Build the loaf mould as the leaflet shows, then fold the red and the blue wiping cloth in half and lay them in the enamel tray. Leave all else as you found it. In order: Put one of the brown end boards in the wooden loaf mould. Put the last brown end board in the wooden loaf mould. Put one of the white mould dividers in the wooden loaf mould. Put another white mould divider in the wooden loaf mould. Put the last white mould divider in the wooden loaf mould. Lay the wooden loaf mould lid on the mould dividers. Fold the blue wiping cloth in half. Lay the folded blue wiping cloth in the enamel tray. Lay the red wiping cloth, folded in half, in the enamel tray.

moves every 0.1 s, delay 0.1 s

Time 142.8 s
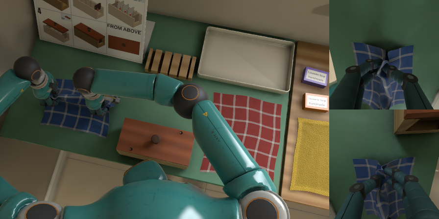C572 R446763340501600500479500402000t500493646i512507647m488507648e518697322 L404764349500600501521499598000t500503644i512489645m488492647e368700284

R500452500e502470505 L500452500
R500451499 L500451499
R499450499 L500451499
R499452499 L500452499
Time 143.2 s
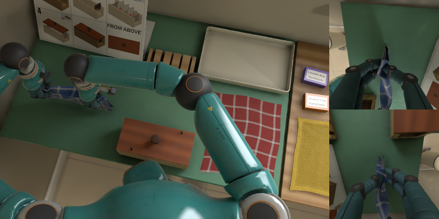C572 R446742340501600501479501402000t500493646i512507647m488507648e519685324 L404743349500600501521499598000t500503644i512489645m488492647e366691284

R500454500 L500454500
R500459500 L500459500
R500469500 L500469500
R500479500 L500480500e501487502
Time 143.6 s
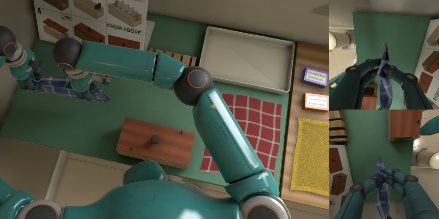C572 R446724340501600501479501402000t500493646i512507647m488507648e518675324 L404724349500600501521499598000t500503644i512489645m488492647e367683286

R500490500 L500491500
R500497500 L500497500
hold
hold
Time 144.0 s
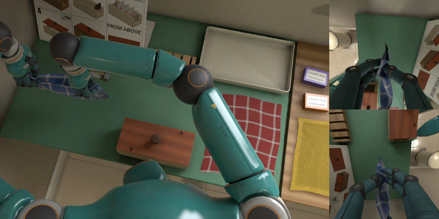C572 R446720340501600500479501402000t500493646i512507647m488507648e518672323 L404721349500600500521500598000t500503644i512489645m488492647e367680286

L500500500
hold
B500498500
B499494498
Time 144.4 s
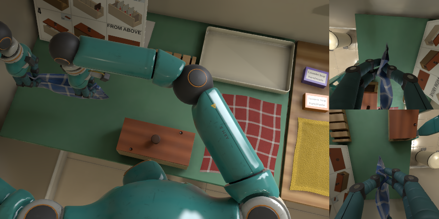C572 R446720340501600500479501402000t500493646i512507647m488507648e518672323 L404721349500600500521500598000t500503644i512489645m488492647e367680286

B498489496
B496484494
B496480493
B495476492
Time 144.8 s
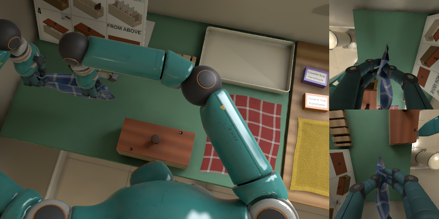C572 R451720340501600500478501402000t500493646i512507647m488507648e523672322 L410721349500600500522500597000t500503644i512489645m488492647e372680287

L500500500 B494472491
B494469489
B493466488
B493464488
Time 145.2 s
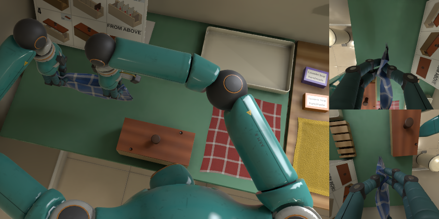C572 R468720339501600500475501403000t500493646i512507647m488507648e537672320 L427721350500600500526500597000t500503644i512489645m488492647e385680289

B492463488
B492463487
B492463487
B493464488
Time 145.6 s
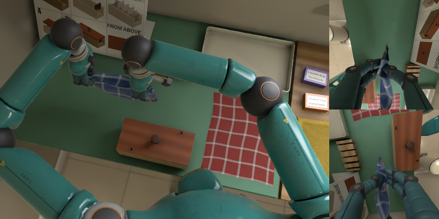C572 R489720337501600500471501404000t500493646i512507647m488507648e556672316 L448721350500600500529500596000t500503644i512489645m488492647e403680290

B493466488
B493468489
B494470490
B495474491
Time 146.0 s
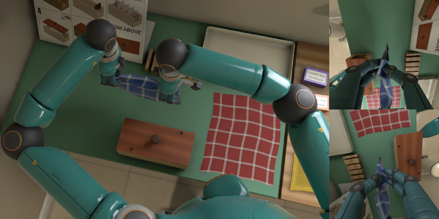C572 R505720336501600500468501405000t500493646i512507647m488507648e574672311 L465721350500600500532500595000t500503644i512489645m488492647e421680291

B495477492
B496482494
B497486495
B499491497
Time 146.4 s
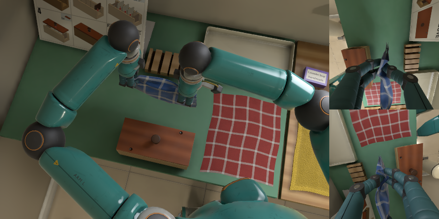C572 R519720334501600500466501406000t500493646i512507647m488507648e587672308 L479721349500600500535500594000t500503644i512489645m488492647e432680292

hold
hold
hold
hold
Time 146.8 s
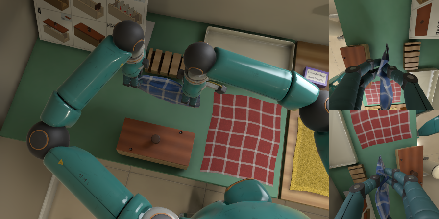C572 R520720334501600500466501406000t500493646i512507647m488507648e589672307 L481721349500600500535500594000t500503644i512489645m488492647e435680292

hold
hold
hold
hold
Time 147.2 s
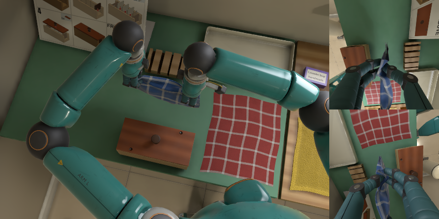C572 R520720334501600500466501406000t500493646i512507647m488507648e589672307 L481721349500600500535500594000t500503644i512489645m488492647e435680292

hold
hold
hold
hold
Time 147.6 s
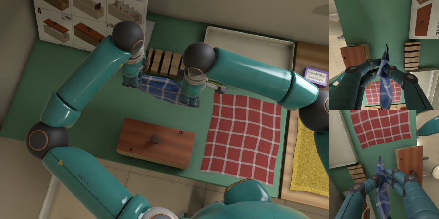C572 R520720334501600500466501406000t500493646i512507647m488507648e589672307 L481721349500600500535500594000t500503644i512489645m488492647e435680292

hold
hold
hold
hold
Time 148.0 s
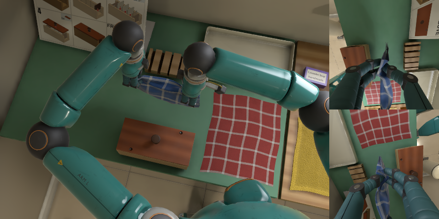C572 R520720334501600500466501406000t500493646i512507647m488507648e589672307 L481721349500600500535500594000t500503644i512489645m488492647e435680292

hold
hold
hold
R510501507502500499500 L509501506502499499500
R520503514504499499500 L520503513504499499500
